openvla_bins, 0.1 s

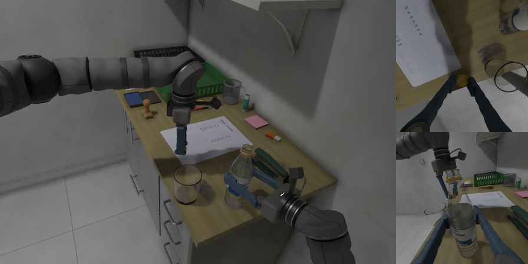R 109 116 708, -63 -37 69, 78 -33 53, 52. L -52 43 808, -8 80 60, -7 60 -80, 29. Camera 619, 8 -79 -60

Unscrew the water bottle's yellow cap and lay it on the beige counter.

128 128 128 128 128 128 103 121 132 138 128 128 128 46
